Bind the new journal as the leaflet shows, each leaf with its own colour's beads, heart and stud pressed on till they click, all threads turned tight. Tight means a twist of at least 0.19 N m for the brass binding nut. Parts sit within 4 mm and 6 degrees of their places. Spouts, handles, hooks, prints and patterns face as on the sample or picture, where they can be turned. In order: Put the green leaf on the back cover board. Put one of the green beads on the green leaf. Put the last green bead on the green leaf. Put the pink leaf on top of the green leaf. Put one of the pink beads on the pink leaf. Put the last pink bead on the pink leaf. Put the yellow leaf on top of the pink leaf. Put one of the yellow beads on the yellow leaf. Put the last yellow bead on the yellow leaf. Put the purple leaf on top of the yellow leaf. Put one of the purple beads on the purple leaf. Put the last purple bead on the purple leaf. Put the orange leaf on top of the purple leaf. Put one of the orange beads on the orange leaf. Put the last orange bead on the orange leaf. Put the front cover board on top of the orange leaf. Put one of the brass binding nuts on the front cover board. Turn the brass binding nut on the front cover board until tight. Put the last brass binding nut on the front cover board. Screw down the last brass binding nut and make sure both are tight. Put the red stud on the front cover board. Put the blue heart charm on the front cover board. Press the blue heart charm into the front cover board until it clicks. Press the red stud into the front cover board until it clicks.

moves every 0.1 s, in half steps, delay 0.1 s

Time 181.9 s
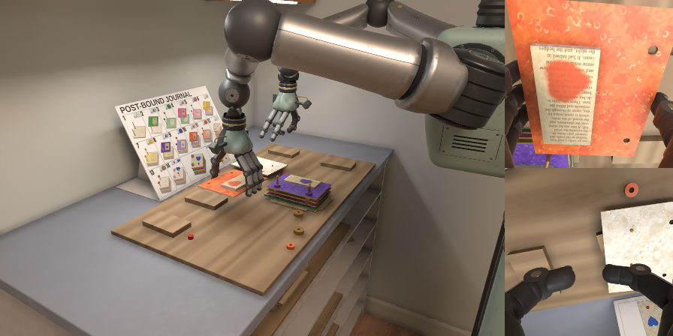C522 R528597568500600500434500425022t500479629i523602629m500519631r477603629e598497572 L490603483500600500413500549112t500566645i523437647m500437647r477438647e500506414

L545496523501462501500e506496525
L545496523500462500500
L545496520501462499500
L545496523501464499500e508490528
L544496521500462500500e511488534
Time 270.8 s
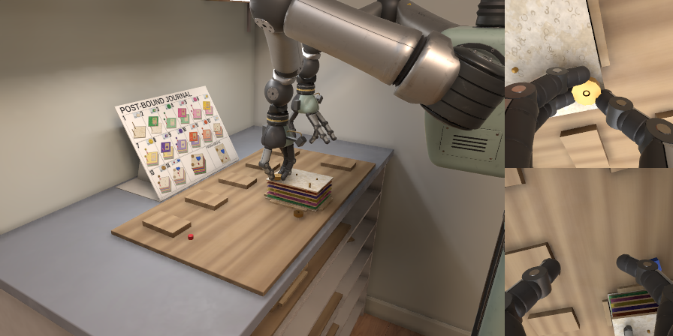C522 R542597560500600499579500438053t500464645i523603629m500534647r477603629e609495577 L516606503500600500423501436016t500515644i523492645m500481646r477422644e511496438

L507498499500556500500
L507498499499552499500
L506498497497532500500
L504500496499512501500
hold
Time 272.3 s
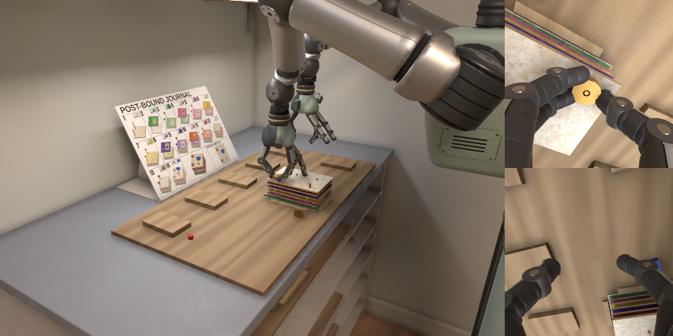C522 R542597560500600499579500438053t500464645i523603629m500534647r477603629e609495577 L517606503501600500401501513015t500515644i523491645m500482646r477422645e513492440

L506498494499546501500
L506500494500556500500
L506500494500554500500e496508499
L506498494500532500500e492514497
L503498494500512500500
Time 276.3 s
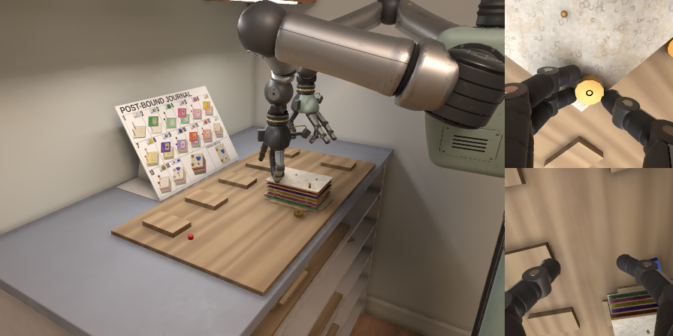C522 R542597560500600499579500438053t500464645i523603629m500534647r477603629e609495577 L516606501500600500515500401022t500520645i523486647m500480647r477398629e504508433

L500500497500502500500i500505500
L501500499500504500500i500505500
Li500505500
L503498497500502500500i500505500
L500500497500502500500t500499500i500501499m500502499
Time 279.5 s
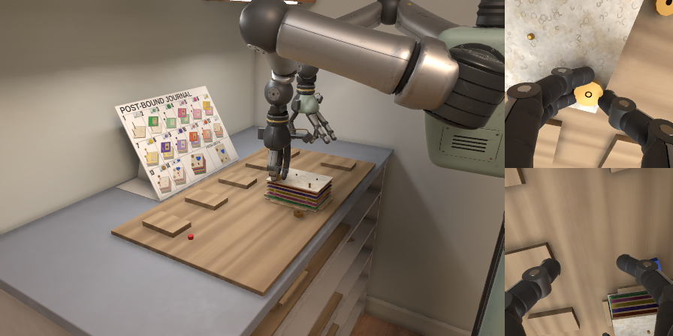C522 R542597560500600499579500438053t500464645i523603629m500534647r477603629e609495577 L516607502501600501466501406017t500517643i523495645m500483646r477423645e506505434

L504496499499556501500
L504496499499552501500
L503498497500534500500
hold
hold
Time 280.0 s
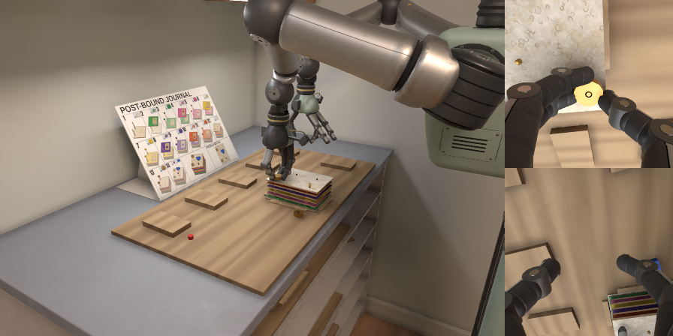C522 R542597560500600499579500438053t500464645i523603629m500534647r477603629e609496577 L516606502500600501432501426017t500517643i523495645m500483646r477423645e507502435

hold
L503498497499524501500i500520489
L504498499499544501500
L504496499500534500500
L503496497500514500500
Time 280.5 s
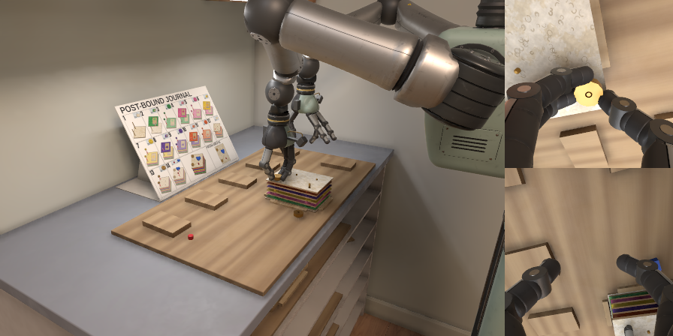C522 R542597560500600499579500438053t500464645i523603629m500534647r477603629e609496577 L516606502500600501420500440018t500517643i523502642m500481646r477423645e508501436

Li500507496m500530487
hold
Lt500480491i500500501m500524491
L506498497500492500500t500493497i500499500m500509497
L504498496500484500500t500501500i500499500m500500501
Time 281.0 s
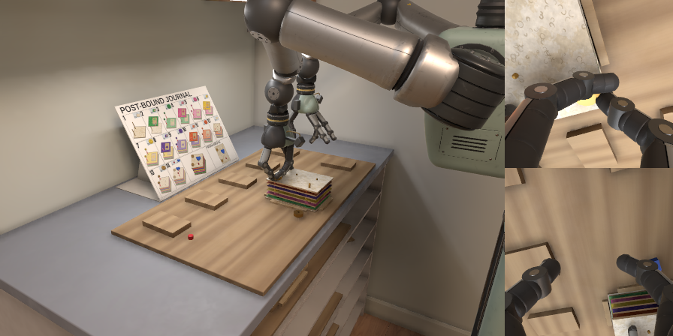C522 R542597560500600499579500438053t500464645i523603629m500534647r477603629e609496577 L516606502500600501419501441018t500516643i523514635m500480646r477423645e507501435

L504498496500484500500i500498500m500499500
L503498497499486501500
L501498499499490501500t500500499i500498500m500499499
L503498500500494500500t500501500i500496501m500497500e503498506
L503498497500496500500t500507500i500486505m500493500r500492496
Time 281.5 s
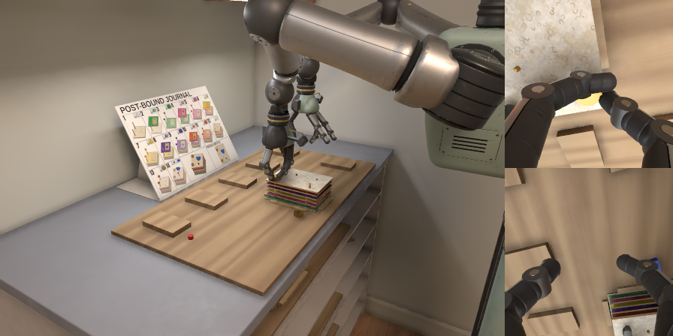C522 R542597560500600499579500438053t500464645i523603629m500534647r477603629e609495577 L516606502500600500428500431024t500520644i523512635m500478646r477423645e507502436

L503498497500496500500t500510500i500476509r500486492
L500498497t500510501i500473509m500496500r500486492
Lt500505501i500476507m500499500r500487492
Lt500500501i500481504m500502500r500490494
Lt500498500i500490502r500492494
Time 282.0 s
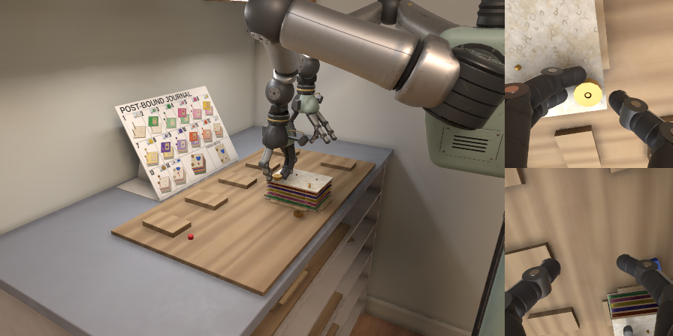C522 R542597560500600499579500438053t500464645i523603629m500534647r477603629e609495577 L516606502500600500429500429039t500529645i523482645m500472646r477406636e507502436

L501496499t500497500i500496501m500503500r500494495
L503484497t500498500
L503472497
L500464497
L500464497501500499500
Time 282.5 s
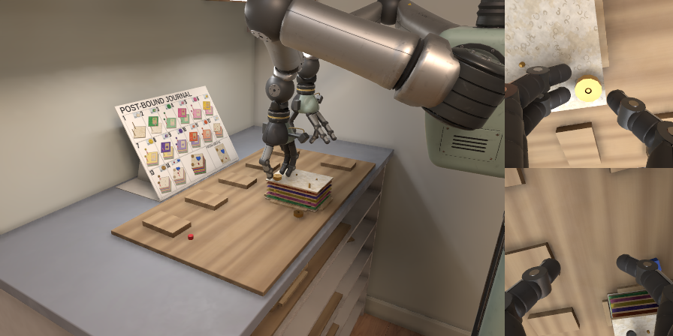C522 R542597560500600499579500438053t500464645i523603629m500534647r477603629e609495577 L516602502500600500429500429033t500526645i523475647m500475646r477402633e508499435

L501476499
hold
L500498497
hold
hold
hold
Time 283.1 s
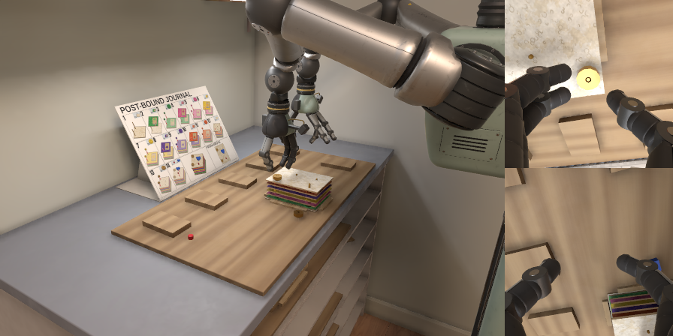C522 R542597560500600499579500438053t500464645i523603629m500534647r477603629e609495577 L516598502501600501429501430033t500526645i523475647m500475646r477401633e508498433

Lt500503501i500498501m500498501r500497498
Lt500515505i500486504m500486504r500504503
Lt500528505i500471504m500473504r500514510
Lt500540501i500458499m500459500r500522513
Lt500536497m500463497r500519511
Li500477496m500476496r500513506
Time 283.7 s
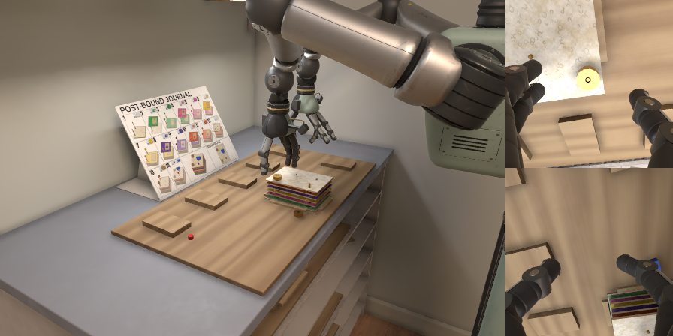C522 R542597560500600499579500438053t500464645i523603629m500534647r477603629e609495577 L516598502501600501429501429107t500561649i523437649m500436650r477420644e508498433

Lt500515496i500489497m500490497
hold
Lt500504498i500499499
L503500494500504500500t500498499i500503500m500503500r500504500
L506500489500512500500t500494499i500507500m500507500r500508500
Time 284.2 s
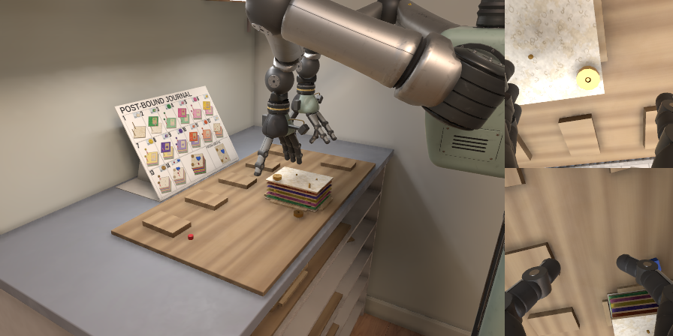C522 R542597560500600499579500438053t500464645i523603629m500534647r477603629e609495577 L516599502501600501428501430126t500574645i523427647m500427647r477427647e508498433

L510500482500522500500t500491500i500509500m500509500r500510500
L514502475500530500500t500490499i500510499m500510499r500510499
L516504470500536500500t500491499i500510499m500510499r500510499e500488486
L514504469500538500500t500492500i500511500m500510500r500510500
L516502470500538500500t500494500i500511500m500510500r500510500
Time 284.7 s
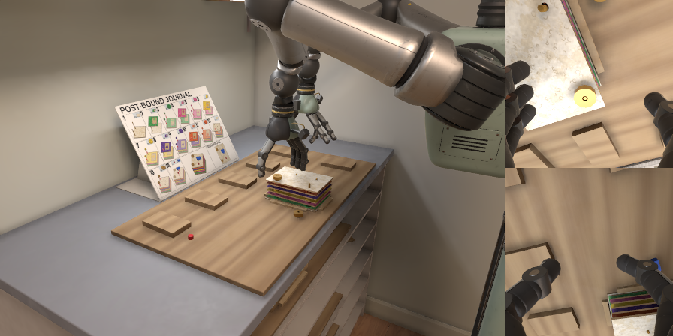C522 R542597560500600499579500438053t500464645i523603629m500534647r477603629e609496577 L519600496501600501412501453100t500561645i523443646m500443647r477443646e508495429

L516504470500538500500t500494500i500511500m500511500r500511500
L516504470500538500500t500493500i500511500m500511500r500512500
L516502470500538500500t500492500i500511500m500511500r500512500
L514504472500538500500t500491500i500512500m500511500r500512500
L513506473500538500500t500491500i500512500m500512500r500512500
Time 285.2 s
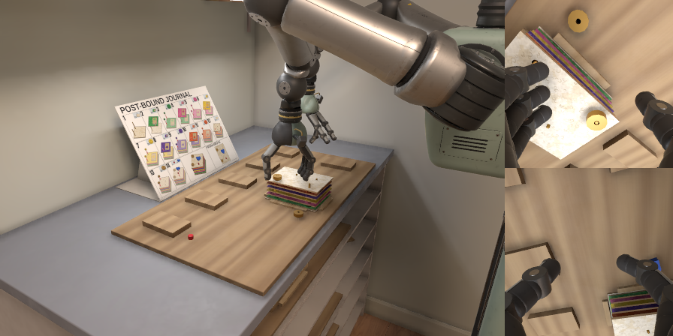C522 R542597560500600499579500438053t500464645i523603629m500534647r477603629e609496577 L524601488501600501401501488075t500552645i523459646m500459647r477460647e507493425

L511506475500536500500t500490500i500512500m500512500r500512500e500492492
L513506476500538500500t500490500i500512500m500512500r500512500
L513506476500538500500t500490500i500505500m500505500r500505500
L513508479500538500500t500490500i500505500m500505500r500505500
L511508480500538500500t500489500i500503500m500504500
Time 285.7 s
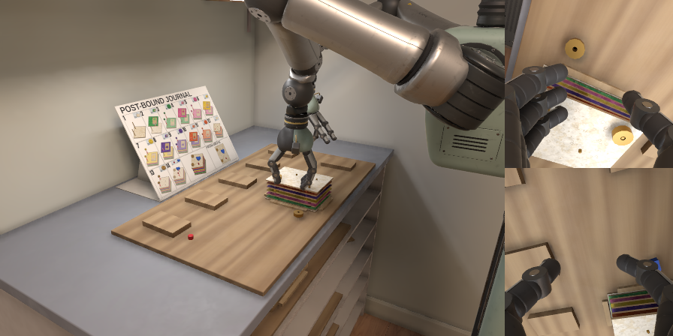C522 R542597560500600499579500438053t500464645i523603629m500534647r477603629e609495577 L527604482501600501404501528047t500537645i523473647m500473647r477474647e507492422

L510508482500538500500t500489500
L509512483500536500500t500496499i500503500m500503500r500503500
L509516480500536500500t500486496i500508498m500508498r500508498e500502500
L511520480500538500500t500497500i500501500m500500499r500501500e500502503
L509522483500538500500t500495500i500501500m500501500r500501500
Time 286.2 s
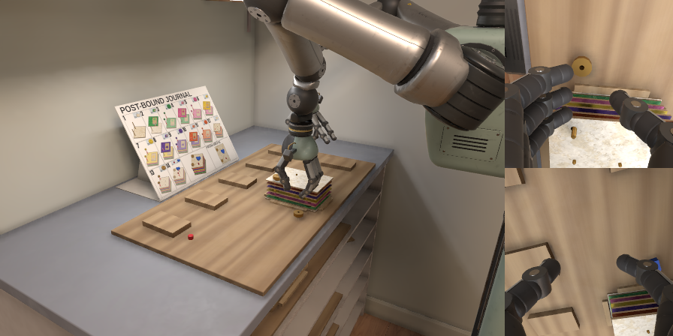C522 R542597560500600499579500438053t500464645i523603629m500534647r477603629e609495577 L529607478501600500418500557028t500525644i523479646m500479646r477479646e507492421

L507524487500538500500t500501501i500496501m500496501r500496501
L506524492500536500500m500498501
L504522493500530500500
L503516497500522500500
L501510499500514500500
